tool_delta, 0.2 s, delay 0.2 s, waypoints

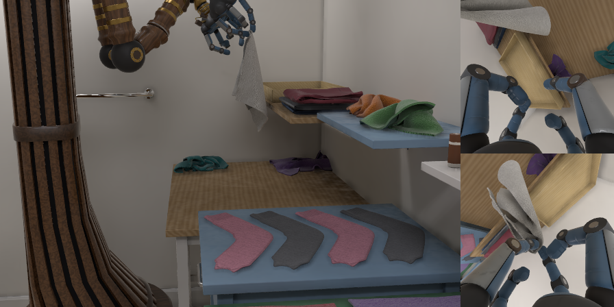R 65 -54 1945, 66 74 13, 74 -67 7, 4, tips 0 -8 178, 34 0 132, 1 15 181, -34 0 133. L 13 3 2182, 59 78 -18, -79 54 -28, 47, tips 0 32 176, 34 0 132, 0 -35 179, -34 0 132. Camera 1282, 0 20 98, 100 1 0

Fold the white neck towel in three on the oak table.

R478485503501500500496t500504497i500500500m499490495r500500500 L510537518497510493501t500500500i500500500m500500500r500500501
